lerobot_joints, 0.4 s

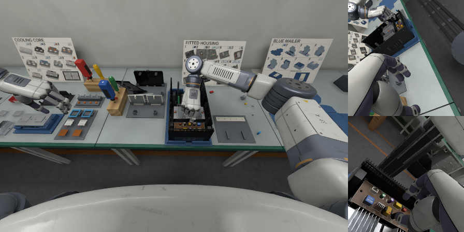R joints 78 24 -85 81 121 -106 -118, 447 -78 156, -13 11 -99, -99 4 13, 14, tips 15 28 124, 16 69 126, 7 44 66, -10 42 58, -22 40 52. L joints 57 92 -48 101 129 -88 -74, 389 430 278, 1 0 -100, -9 100 0, 54, tips 15 -12 124, 24 -81 126, 6 -82 126, -10 -40 66, -21 -39 59. Torso joints 679. Base. Head 0 54. Camera 123 0 614, 58 0 -81, 0 -100 0
{"right_j1.pos": 78.3, "right_j2.pos": 23.9, "right_j3.pos": -85.4, "right_j4.pos": 80.6, "right_j5.pos": 121.4, "right_j6.pos": -105.5, "right_j7.pos": -117.9, "right_grip.pos": 14, "right_thumb_x.pos": 15.1, "right_thumb_y.pos": 27.7, "right_thumb_z.pos": 124.5, "right_index_x.pos": 15.7, "right_index_y.pos": 69.3, "right_index_z.pos": 125.5, "right_middle_x.pos": 6.8, "right_middle_y.pos": 43.8, "right_middle_z.pos": 66.1, "right_ring_x.pos": -10.0, "right_ring_y.pos": 41.7, "right_ring_z.pos": 57.8, "right_little_x.pos": -21.9, "right_little_y.pos": 40.3, "right_little_z.pos": 52.3, "left_j1.pos": 57.1, "left_j2.pos": 92.2, "left_j3.pos": -48.0, "left_j4.pos": 100.6, "left_j5.pos": 128.6, "left_j6.pos": -88.4, "left_j7.pos": -73.6, "left_grip.pos": 57, "left_thumb_x.pos": 14.9, "left_thumb_y.pos": -12.1, "left_thumb_z.pos": 124.2, "left_index_x.pos": 23.7, "left_index_y.pos": -81.4, "left_index_z.pos": 125.6, "left_middle_x.pos": 6.0, "left_middle_y.pos": -81.6, "left_middle_z.pos": 125.5, "left_ring_x.pos": -9.6, "left_ring_y.pos": -39.9, "left_ring_z.pos": 66.0, "left_little_x.pos": -21.1, "left_little_y.pos": -39.5, "left_little_z.pos": 59.1, "t1.pos": 679.0, "forward.pos": 0.0, "left.pos": 0.0, "turn_left.pos": 0.0, "pan.pos": 0.1, "tilt.pos": 54.4}

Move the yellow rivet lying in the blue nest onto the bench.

{"right_j1.pos": 81.4, "right_j2.pos": 24.3, "right_j3.pos": -86.1, "right_j4.pos": 81.4, "right_j5.pos": 124.6, "right_j6.pos": -106.1, "right_j7.pos": -116.7, "right_grip.pos": 13, "right_thumb_x.pos": 15.2, "right_thumb_y.pos": 27.2, "right_thumb_z.pos": 124.3, "right_index_x.pos": 14.7, "right_index_y.pos": 66.0, "right_index_z.pos": 125.6, "right_middle_x.pos": 6.6, "right_middle_y.pos": 43.3, "right_middle_z.pos": 72.4, "right_ring_x.pos": -10.0, "right_ring_y.pos": 41.3, "right_ring_z.pos": 62.7, "right_little_x.pos": -20.7, "right_little_y.pos": 38.8, "right_little_z.pos": 58.3, "left_j1.pos": 57.1, "left_j2.pos": 92.2, "left_j3.pos": -47.9, "left_j4.pos": 100.6, "left_j5.pos": 128.6, "left_j6.pos": -88.5, "left_j7.pos": -73.6, "left_grip.pos": 56, "left_thumb_x.pos": 14.7, "left_thumb_y.pos": -12.1, "left_thumb_z.pos": 124.2, "left_index_x.pos": 23.4, "left_index_y.pos": -82.1, "left_index_z.pos": 125.5, "left_middle_x.pos": 6.0, "left_middle_y.pos": -81.4, "left_middle_z.pos": 125.5, "left_ring_x.pos": -9.7, "left_ring_y.pos": -40.0, "left_ring_z.pos": 65.5, "left_little_x.pos": -20.9, "left_little_y.pos": -39.5, "left_little_z.pos": 59.2, "t1.pos": 678.5, "forward.pos": 0.0, "left.pos": 0.1, "turn_left.pos": 0.0, "pan.pos": 0.0, "tilt.pos": 54.3}
